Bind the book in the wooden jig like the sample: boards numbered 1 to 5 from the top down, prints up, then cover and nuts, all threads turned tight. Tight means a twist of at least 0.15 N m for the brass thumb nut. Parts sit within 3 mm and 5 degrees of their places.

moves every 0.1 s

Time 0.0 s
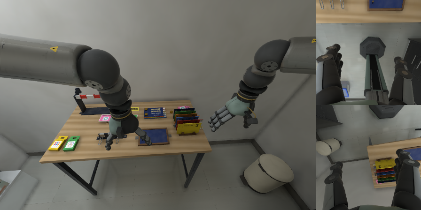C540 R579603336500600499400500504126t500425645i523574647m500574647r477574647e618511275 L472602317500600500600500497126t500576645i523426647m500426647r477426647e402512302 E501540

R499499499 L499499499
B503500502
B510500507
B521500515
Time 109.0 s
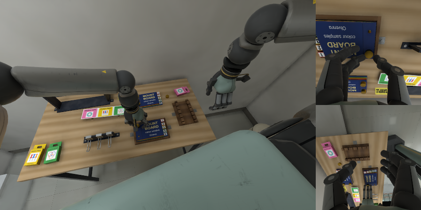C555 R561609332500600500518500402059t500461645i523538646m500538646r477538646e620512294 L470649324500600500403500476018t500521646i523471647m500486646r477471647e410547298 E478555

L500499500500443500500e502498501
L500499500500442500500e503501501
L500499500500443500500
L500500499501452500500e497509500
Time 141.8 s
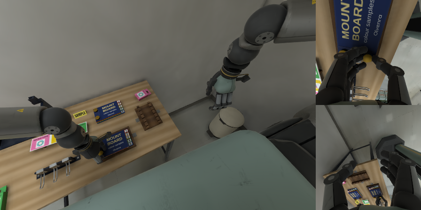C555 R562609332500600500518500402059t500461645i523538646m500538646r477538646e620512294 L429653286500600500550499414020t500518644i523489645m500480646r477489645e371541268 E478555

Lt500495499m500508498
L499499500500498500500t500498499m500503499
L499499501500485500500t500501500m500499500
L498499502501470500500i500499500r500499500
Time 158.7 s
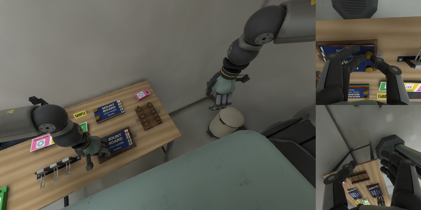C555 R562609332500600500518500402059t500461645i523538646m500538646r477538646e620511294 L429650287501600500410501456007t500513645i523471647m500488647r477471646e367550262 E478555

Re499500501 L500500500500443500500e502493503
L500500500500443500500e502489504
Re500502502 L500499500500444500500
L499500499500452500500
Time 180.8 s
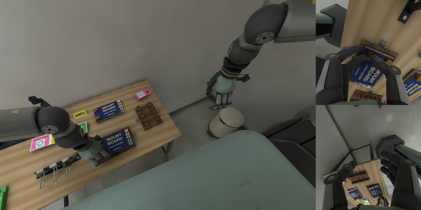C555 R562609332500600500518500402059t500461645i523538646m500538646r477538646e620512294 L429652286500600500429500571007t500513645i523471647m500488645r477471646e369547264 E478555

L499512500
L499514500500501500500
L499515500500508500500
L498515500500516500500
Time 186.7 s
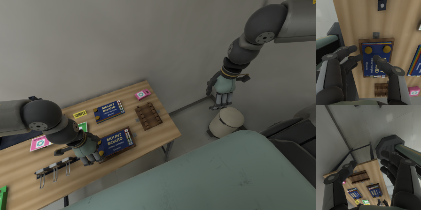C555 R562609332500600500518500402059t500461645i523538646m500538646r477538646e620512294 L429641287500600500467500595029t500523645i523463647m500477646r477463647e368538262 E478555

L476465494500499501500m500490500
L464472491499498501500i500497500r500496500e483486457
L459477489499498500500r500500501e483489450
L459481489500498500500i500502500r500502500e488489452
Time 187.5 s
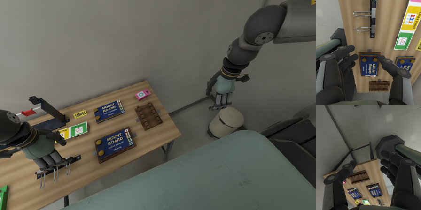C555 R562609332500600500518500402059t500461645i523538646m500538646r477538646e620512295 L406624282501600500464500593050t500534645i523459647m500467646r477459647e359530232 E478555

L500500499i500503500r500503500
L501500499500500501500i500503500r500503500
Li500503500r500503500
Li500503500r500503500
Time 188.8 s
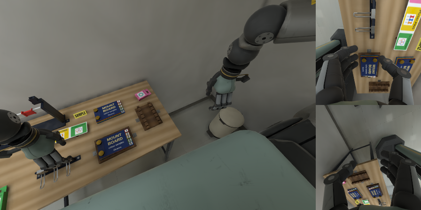C555 R562609332500600500518500402059t500461645i523538646m500538646r477538646e620512295 L406624282500600500464500593050t500534645i523466647m500467646r477467647e359530232 E478555

done
